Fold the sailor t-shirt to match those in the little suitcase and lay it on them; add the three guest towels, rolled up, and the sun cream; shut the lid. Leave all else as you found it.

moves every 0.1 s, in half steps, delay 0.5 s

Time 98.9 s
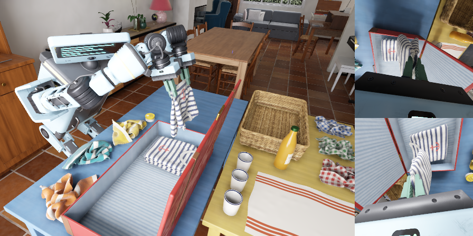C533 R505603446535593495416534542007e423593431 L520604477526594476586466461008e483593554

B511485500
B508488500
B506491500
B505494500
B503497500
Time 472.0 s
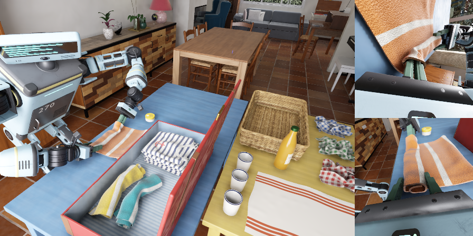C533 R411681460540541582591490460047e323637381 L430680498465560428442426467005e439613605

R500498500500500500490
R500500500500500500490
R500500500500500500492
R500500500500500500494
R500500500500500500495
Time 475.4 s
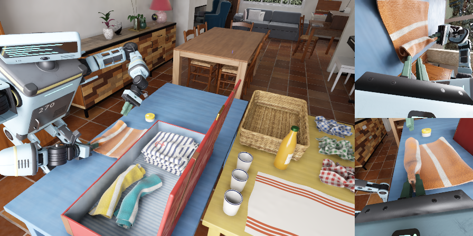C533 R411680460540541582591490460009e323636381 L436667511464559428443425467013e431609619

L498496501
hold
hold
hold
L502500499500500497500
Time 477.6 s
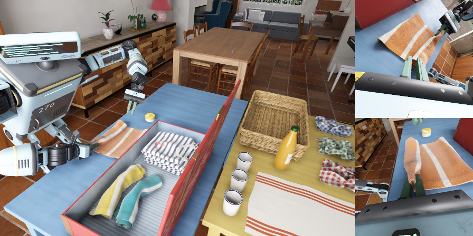C533 R411680460540541582591490460009e323636381 L446665510485565426403475498013e430606620

L536490488492534424500
L535484487492536421500
L534480485493536419500
L529480486495536415500
L527476486495536412500
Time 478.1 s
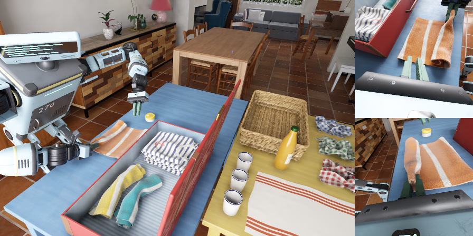C533 R411680460540541582591490460009e323636381 L456666508502562422410536526013e430609620

L522472486497536411500
L518468487499536407500
L512468486500536406500e501514502
L508468487501536403500
L503468488500534401500
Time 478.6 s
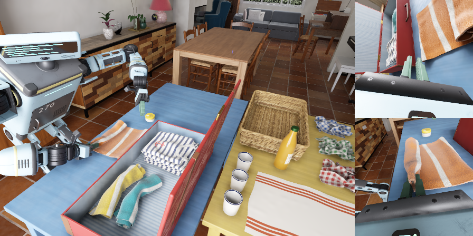C533 R411680460540541582591490460009e323636381 L464661504518550415473585544013e431613621

L497468490500532401500
L490470493501530400500
L485472493500530398500
L481476494500530401500e500508503
L475480496500528398500e498508504
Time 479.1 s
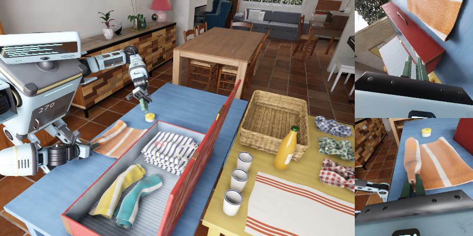C533 R411680460540541582591490460009e323636381 L468651500523528407571561536013e431616621

L470482497499526400500
L467488499499526400500
L467494502498526402500
L465500503496526404500
L465504506496526406500
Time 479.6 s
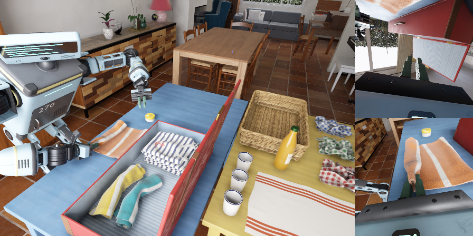C533 R411680460540541582591490460009e323636381 L464645498515512402598483513013e431620622

L464510509494524408500
L463514510494524410500
L464520512494526413500
L467522512494526418500e498502504
L471526514493524423500
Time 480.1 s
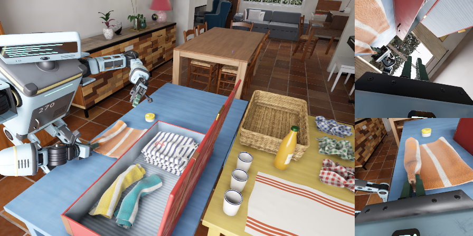C533 R411680460540541582591490460009e323636381 L454643499496505400536407494013e430625624

L473526514492524424500
L476530515494526428500
L477532517495526432500
L480532517493524436500
L486532518494524440500
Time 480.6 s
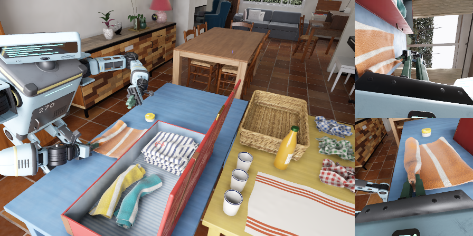C533 R411680460540541582591490460009e323636381 L445648502478511403457410499013e429627625

L487532517495524446500
L490530517496522451500
L492530516497520455500
L493528515496520461500
L493524515496518464500
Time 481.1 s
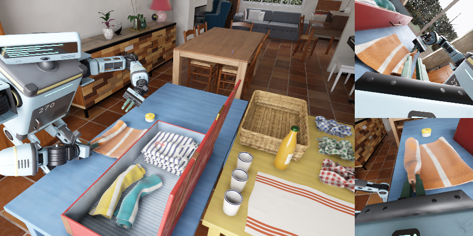C533 R411680460540541582591490460009e323636381 L439656506468522408416448517013e428629626

L498522514496516468500
L498520514500514473500
L500518510499512478500
L499514508499510481500
L499510506499508486500
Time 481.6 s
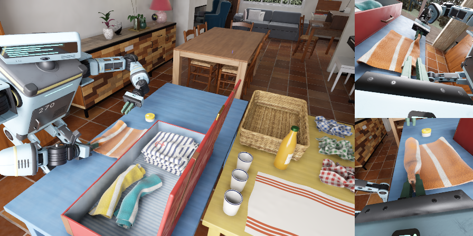C533 R411680460540541582591490460009e323636381 L436665511462536415408492538013e427631627

L501506504500506490500
hold
hold
L500500500500500500540
L497504500500500500540
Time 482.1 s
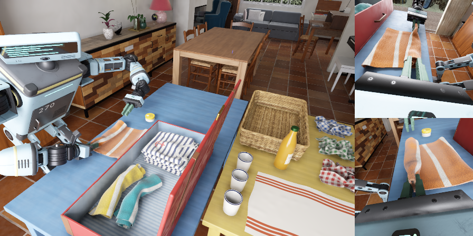C533 R411680460540541582591490460009e323636381 L436669513461543419413511548013e427631627

L495508496500500500540
L494512492500500503540
L495514489496498505540
L494518485498498507528
L490522480499498506500
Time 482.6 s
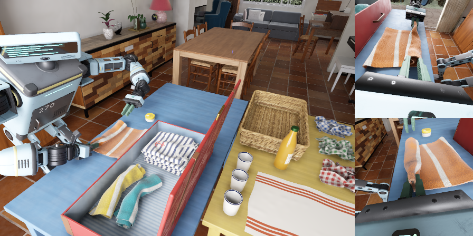C533 R411680460540541582591490460009e323636381 L436670514461544419414513549034e427631627

L487528475
L486530473498500501500
L486528471
L486524471
L488518477
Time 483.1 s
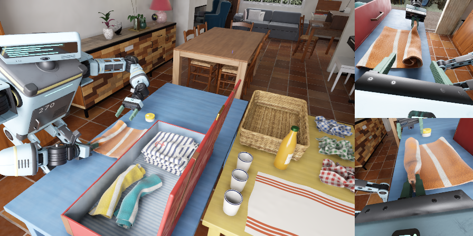C533 R411680460540541582591490460009e323636381 L434673511460541418413510548091e428633625

L490514483
L496508491
hold
hold
hold
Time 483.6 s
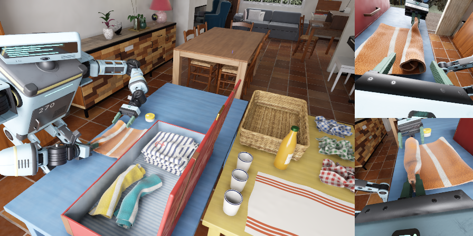C533 R411680460540541582591490460009e323636381 L430681503460540418413510548091e432638619

L500500500500498500460
L500500500500498500460
L500500500500500500460
L500498500500500500460
L500498500500500500490
L500496500500500500490
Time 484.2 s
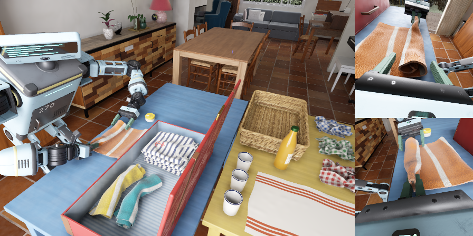C533 R411680460540541582591490460009e323636381 L430682501460541418413510548090e433639618

L500496500500500500490
L500494500500500500490
L500496500500500500490
L500498500500500500490
L500500500500500500490
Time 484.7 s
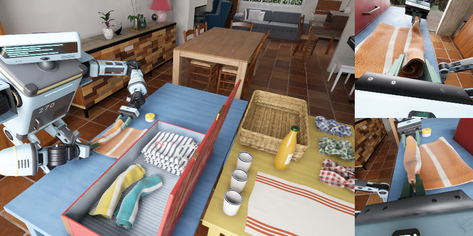C533 R411680460540541582591490460009e323636381 L430682501460540418412510547050e432638618

L500500500500500500490
L500500500500500500490
L500500500500500500491
L501500502500500500493
L501500502500500500494
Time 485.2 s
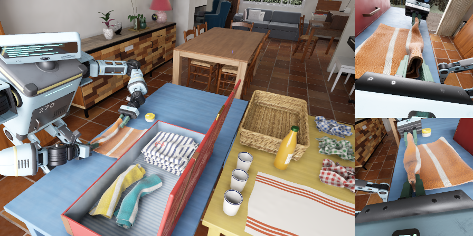C533 R411680460540541582591490460009e323636381 L430681501460540418412510547029e432638618

L500500500500500500495
L500500500500500500495
L500502500502500499495
hold
L500500500500500500500
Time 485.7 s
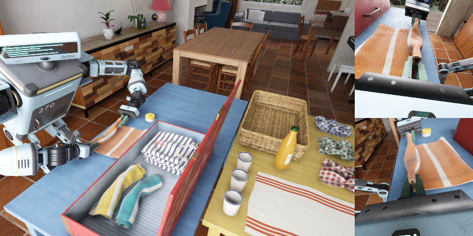C533 R411680460540541582591490460009e323636381 L430681501460540418412510547010e432638618

hold
hold
R499486498504504509500 L506486498505496506500
R500472497509508519500 L509474496508492514500
R503468498510508520500 L508468497509490519500
R503466498510508520500 L504466499510490520500
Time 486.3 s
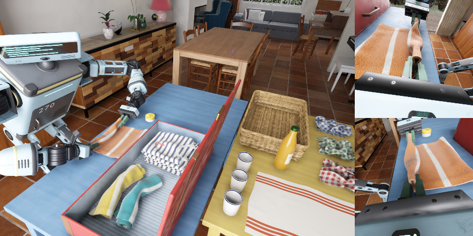C533 R411680460540541582591490460009e323636381 L430681501460541418412509547010e433638618

R505464496515510521500 L506462498509488526500
R505462496522514523500 L506460498506486532500
R508460497526514526500 L506460498504486536500
R506458498526512526500e497486500 L506460498504486536500e500488503
R506460498524512527500 L508460497506488538500e500486503
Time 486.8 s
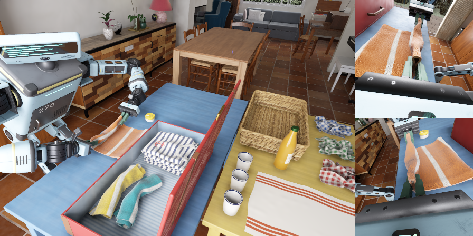C533 R411673459540541582589505455009e323632380 L431674501460541418409496542010e433634618

R506462495524512527500 L508460497506488538500e500490500
R506462495527510527500 L505460496504490536500
R508460497527510527500 L505462496506490538500
R509466496527512537500 L508466497513488545500
R511472495529514546500 L511472495519486553500
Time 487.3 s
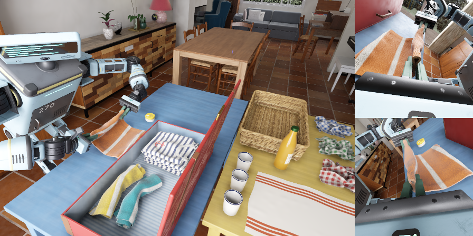C533 R413662459541531585578535449009e322628380 L433663500459532415411465530010e433631619

R511476495531514549500 L512476493520486555500
R511476495532512551500 L511478495521488556500
R511476495531512552500 L511476495521488556500e506476491
R512474493531512552500 L511474495523488555500e504474495
R512476493531512552500 L512474496523488555500e504480492
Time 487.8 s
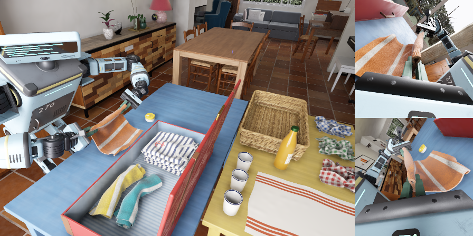C533 R415654458542523588559566454009e322626380 L435654499458523412427434518010e433629619

R512476493531512552500e507476502 L512476496522490558500
R510476493531510552500e507472502 L512476496522490558500
R510476493531510552500 L512476496523490555500
R506488495530510555500 L508488497526490556500
R502498496527510557500 L504498499528490559500
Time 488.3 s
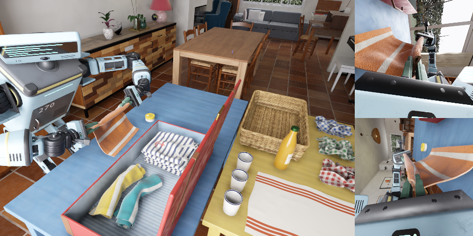C533 R418647456543518589516595474009e324622380 L438647497457518411468405496010e434624617

R500506497528510559500 L503506500531490559500
R500506497528510559500e501492502 L503506500531490559500e501476494
R500506497526510560500e508472507 L503506500531490559500
R500506497526510560500 L501506502531490556500
R500506497526510560500 L502506503532490558500
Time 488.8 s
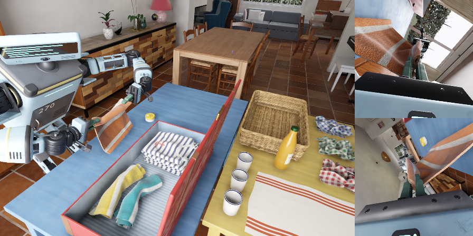C533 R420642455543514589461592504009e326615382 L440642496457514411527408472010e435619614

R500506497526510560500e501492502 L502506503532490558500
R499506496526510560500 L502506503532488558500
R501508494526512560500e497498500 L501506502531488559500
R500508497526512560500e499504498 L501506502531490559500e499494498
R499506496528510562500e500502500 L503506500531490559500e502504499
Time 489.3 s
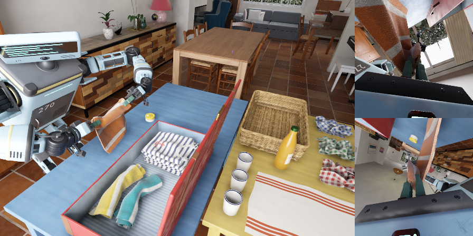C533 R421643455543514589424559528009e328610383 L441644496457515411568441457010e436615613

R499506496528510562500 L504506502531490556500
R500506497526510560500e500498500 L502506503532490558500e500498497
R500506497526510560500e499506498 L501506502531490559500
R499508496526512560500 L501508502530488558500e500500500
R499506498526512560500e500498500 L501506502531488556500e498500504
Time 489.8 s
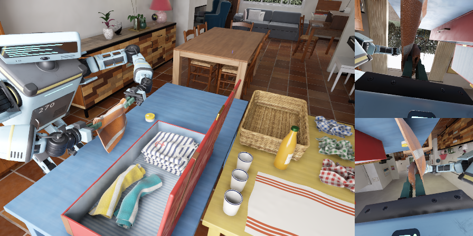C533 R421644455543515589410502544008e329609383 L441645496457515411590498456010e436611611

R499504498528510559500 L501506504531490559500e500500500
R500506497528510559500e500502500 L502506503531490559500e502502499
R500506497526510556500e499504498 L501506502530490555500e500508503
R499506498515506534500 L501504502519494533500
R497502500504502512500 L500502503507498512500
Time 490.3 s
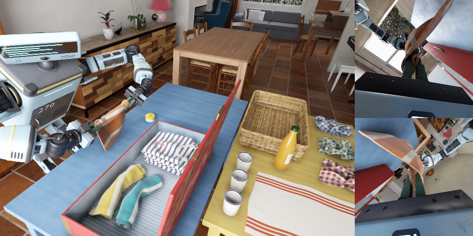C533 R421645455543516589430444545008e330609384 L441646495458516411579556473010e436611611

hold
hold
hold
hold
hold
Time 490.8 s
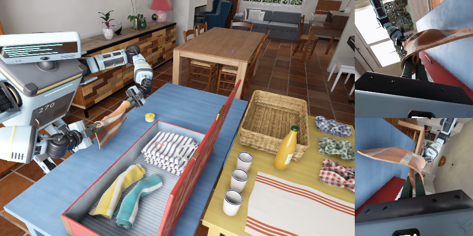C533 R422646454543517589464413534008e330609384 L442647496457517411549587494010e436612611

hold
hold
hold
hold
hold
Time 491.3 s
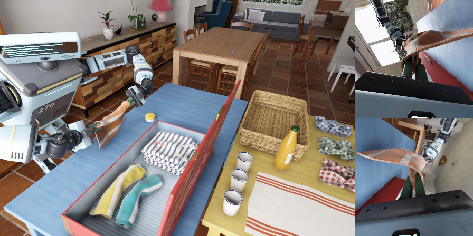C533 R421646454543517589465413534008e330609384 L441647496457517411549587494010e436612611

hold
hold
hold
R491504504506508508500 L492502503501492509500
R483506510512516516500 L483504507504484519500
R478506511516518518500 L478506511505482524500
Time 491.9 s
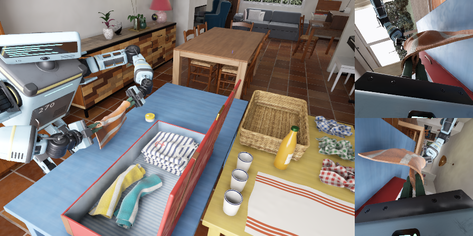C533 R421646454543517589465413534008e330609384 L441647496457517411549587494010e436612611

R480504510516518518500 L480504510503482525500
R481506509519518519500 L481506509503482525500
R481506509519516519500 L481506509503484525500
R480504510517516517500 L481506509502484526500
R480504510519518516500 L483504510502484526500
R481504509521518515500 L481504511502484526500
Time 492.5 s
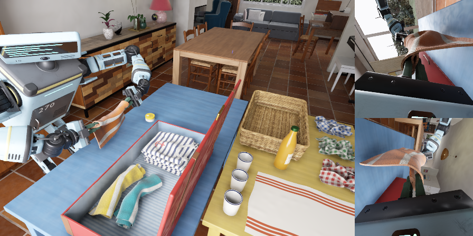C533 R419647456550515585476408530008e325611382 L439648497464515408539592499010e434613615

R484502509521518515500 L481502509500482524500
R490502507519518516500 L491502504500480524500
R497500502519520516500 L497500502500480524500
R500500500515518514500 L500500500501482522500
R499500498510514510500 L500500500501486514500
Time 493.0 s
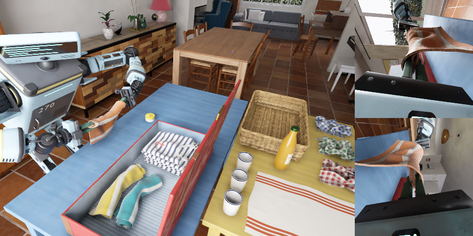C533 R414648459561510578495402517008e317617380 L434649499476509403516598506010e430618623

R500498500508510507500 L500500500500490510500
R501498502509508506500 L500500500500492510500
R500500500508508504500e487562512 L500500500500492510500
R499500498508508504500 L502498499500492510500
R499498498508508507500e489554515 L500498500500492510500
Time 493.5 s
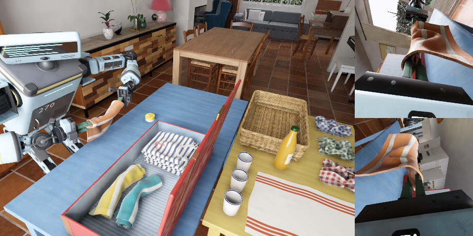C533 R411649460573507568510400500008e309632379 L431650500492507401494600507010e426627629

R500498497507508512500 L500500500504492512500e485548506
R500500497507508517500 L501502502512492516500e487542502
R502500499507510522500 L501500502514492519500
R502500499507510527500 L501498502517490523500
R500500500507508527500 L503498500517492523500
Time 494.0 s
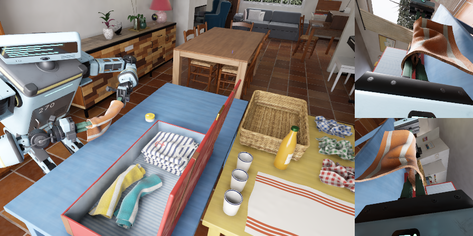C533 R411649460578507562515401493008e306647381 L431650500500507400485599507010e423635631

R500500500508498524500 L501500502514502519500
R500502500510488520500 L501502502509512519500e509480496
R500502500512484516500 L503502500507516520500
R500500497512484516500 L500500500507516520500
R500498497510484517500 L498498501506516518500
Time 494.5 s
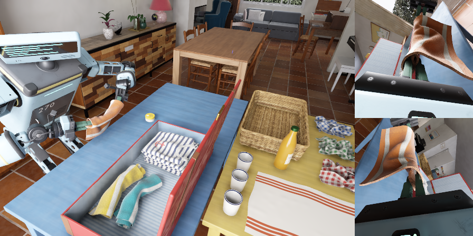C533 R411649460581518556530406486008e306653383 L431650500505517402470594515009e421645631

R498500501510482517500 L498500501506516518500
R500500503511484515500 L500500500506516518500
R500500500511484515500 L500500500506516518500
R500500500511484515500 L500498500505516516500
R498498501509486513500 L500500500506514515500
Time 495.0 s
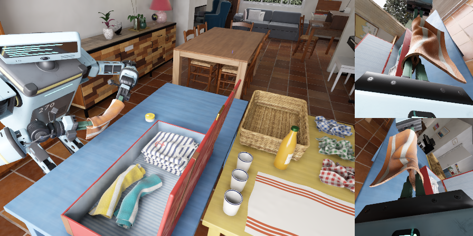C533 R411649459570526566549415481008e310647382 L431650501491526404456585527009e424643629

R498500501508486514500 L500500500506514515500
R500500500508486514500 L500500500506514515500
R500500500508486514500 L500500500506514515500
R500502500507488517500e520500503 L502500499509512516500
R503502498509496523500 L503502498514504522500
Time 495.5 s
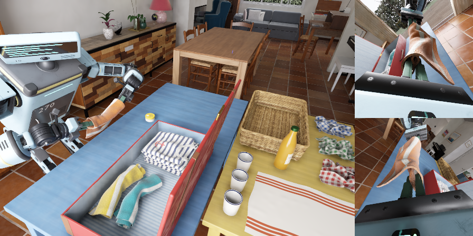C533 R411649459557528577561423482008e313650383 L431650501475527407449578537009e426646625

R508504497511504529500 L508504497516494528500
R509502496514510532500 L509504496517490530500
R509502496514510532500 L509504496517490530500
R508504494514510532500 L506502495517490530500
R509504496514512532500 L509502496518490531500
